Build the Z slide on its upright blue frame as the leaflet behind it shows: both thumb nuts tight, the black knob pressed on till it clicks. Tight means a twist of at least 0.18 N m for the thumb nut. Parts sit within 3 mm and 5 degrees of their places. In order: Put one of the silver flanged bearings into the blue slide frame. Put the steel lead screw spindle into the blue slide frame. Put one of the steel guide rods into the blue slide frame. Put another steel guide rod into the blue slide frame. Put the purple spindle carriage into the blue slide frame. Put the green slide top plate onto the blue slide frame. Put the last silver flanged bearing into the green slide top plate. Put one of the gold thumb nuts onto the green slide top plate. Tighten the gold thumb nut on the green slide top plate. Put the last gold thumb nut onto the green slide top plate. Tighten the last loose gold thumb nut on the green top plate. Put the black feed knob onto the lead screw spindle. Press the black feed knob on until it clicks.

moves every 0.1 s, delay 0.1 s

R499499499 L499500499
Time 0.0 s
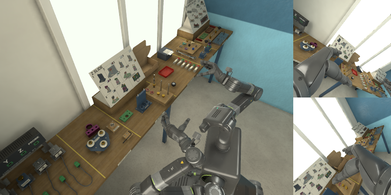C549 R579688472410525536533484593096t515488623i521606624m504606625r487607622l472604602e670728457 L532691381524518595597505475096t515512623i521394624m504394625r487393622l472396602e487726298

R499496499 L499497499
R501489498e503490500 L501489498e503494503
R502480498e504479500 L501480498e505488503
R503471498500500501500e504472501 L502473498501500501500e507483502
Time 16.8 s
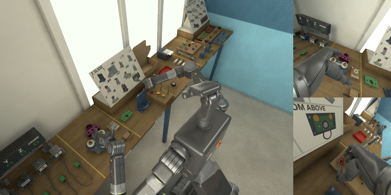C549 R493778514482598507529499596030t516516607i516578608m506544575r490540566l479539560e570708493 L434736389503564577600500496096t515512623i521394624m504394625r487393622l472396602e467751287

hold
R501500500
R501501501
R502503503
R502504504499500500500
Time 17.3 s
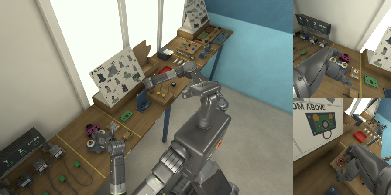C549 R493779515482598507529499596030t516516607i516578608m506544575r490540566l479539560e570708493 L434736389503564577600500496096t515512623i521394624m504394625r487393622l472396602e467751287

R502504504
R502504503
R502504502
R502505501
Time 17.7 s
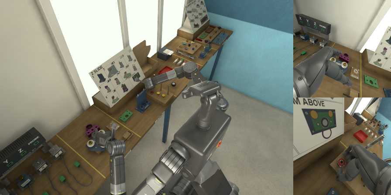C549 R494781516482598506529499596030t516516607i516578608m506544575r490540566l479539560e571709493 L434736389503564577600500496096t515512623i521394624m504394625r487393622l472396602e467751287

R501505500
R501506499
R501506499
R501499500
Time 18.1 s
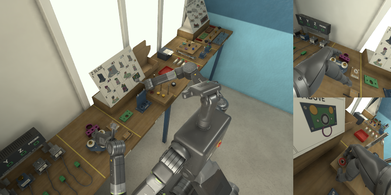C549 R494783516482598506529499596029t516517607i516578608m506544575r490540566l479539560e570711493 L434736389503564577600500496096t515512623i521394624m504394625r487393622l472396602e467751287

Rt499499500
hold
hold
hold
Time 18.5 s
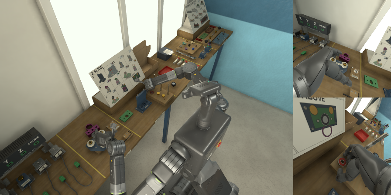C549 R494783516482598506529499596030t516516607i516578608m506544575r490540566l479539560e570711493 L434736389503564577600500496096t515512623i521394624m504394625r487393622l472396602e467751287

hold
R501501500
R502502500t500502500i500497500
Rt501505500i501495500
R502502500
Rt501505500i501495500
Ri500495500
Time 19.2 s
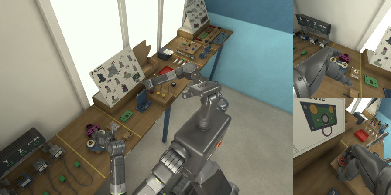C549 R494783516482598506529499596024t516520607i517573608m506544575r490540566l479539560e570711493 L434736389503564577600500496096t515512623i521394624m504394625r487393622l472396602e467751287

Rt500503500i500495500
Ri499500500
Rt500502500i500501500
Rt500504500
Rt500504500
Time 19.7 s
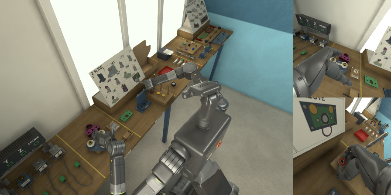C549 R494783516482598506529500596020t517523606i517571608m506544575r490540566l479539560e570711493 L434736389503564577600500496096t515512623i521394624m504394625r487393622l472396602e467751287

Rt500504500
Rt500501500i501497499m500500499l500500499
Rt500503499i501495498m500500497r500500498l500500498
Rt500505498i501493497r500500497l500500497
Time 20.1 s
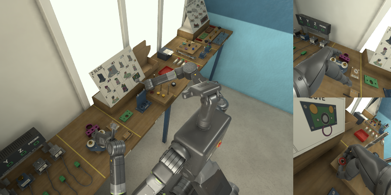C549 R494783516482598506529499596018t517525606i517571608m506544574r490540566l479539560e570711493 L434736389503564577600500496096t515512623i521394624m504394625r487393622l472396602e467751287

Ri500494498m500500497r500500497l501500497
R501498500m500500497r500500497
R501494500m500500497r500500497l501501497
R501487500t500505499i501495499m500500497r500500497
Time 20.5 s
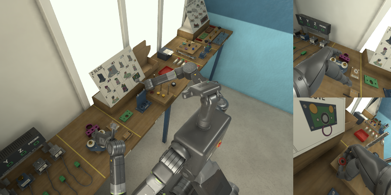C549 R494783516482598506529499596017t517525606i517569607m506544569r490540562l479539556e570711493 L434736389503564577600500496096t515512623i521394624m504394625r487393622l472396602e467751287

R502482499t500502500i500497500m500500497r500500497l500500498
R509482489500501500500i500498500m501500497r500501498l500501498
R516485476500502500500
R518491462500503500500t500503499i500496499l500501499
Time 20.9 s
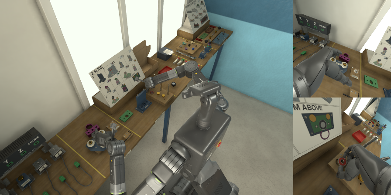C549 R496777513482598506530499595017t517525606i517570608m506544566r491540559l479540553e572708493 L434736389503564577600500496096t515512623i521394624m504394625r487393622l472396602e467751287

R515495454500503500500i501496498m500501499r499501499l500501499
R507499449500504500500t501505498i501495498m500501498
R499499447500505500500i501495498r500501498l500501499
R491500447500505500500t501506498i501495498m500500498r500501498
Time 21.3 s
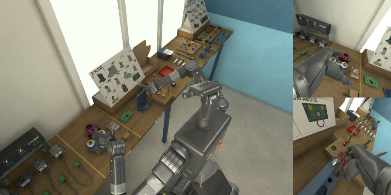C549 R500775492482598508536499593017t517525606i517569607m507545564r490541558l479541552e570706492 L434736389503564577600500496096t515512623i521394624m504394625r487393622l472396602e467751287

R485500451500505499500l500500499
R476502467500505499500t500507498i501494498r500501499l500500499
R469504484499504500500
R477507496
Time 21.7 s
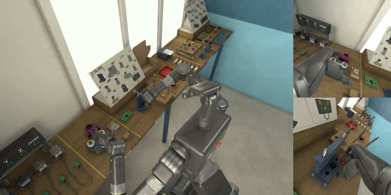C549 R491776478483598509542499591017t517525606i517569607m507545563r490543556l478542551e555709485 L434736389503564577600500496096t515512623i521394624m504394625r487393622l472396602e467751287

R491508500
R500506501500500500500t501505499
Rt500503499i500497499
Rm500500502r500500501l501500501
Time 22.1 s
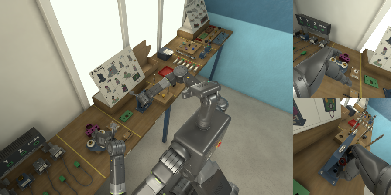C549 R489779478483598509542499591017t517525606i517569607m507545563r490543556l478542551e553710484 L434736389503564577600500496096t515512623i521394624m504394625r487393622l472396602e467751287

Ri500497500r500499502l501499502
Rm500499503
Rr500499502l500499502
R501501500
